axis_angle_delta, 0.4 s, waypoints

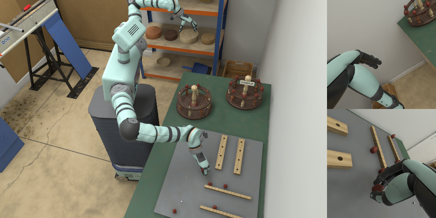R 503 -505 923, 0 -1 -100, 50 -87 1, 11, tips 13 27 104, 20 50 105, 5 51 105. L 401 369 1147, 0 0 -100, -100 0 0, 81, tips 13 10 103, 18 -89 104, 3 -90 105. Base. Camera 452 -1070 2014, -12 65 -75, 99 10 -8

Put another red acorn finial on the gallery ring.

right position: -3.6 12.3 5.2; rotation: 0.03 0.02 1.00 11.3; gripper: 0.0; thumb: 0.1 0.6 -0.2; index: -0.1 -0.4 -0.1; middle: 0.0 -0.3 -0.1
left position: 0.0 0.0 0.0; rotation: -0.97 0.24 -0.02 0.1
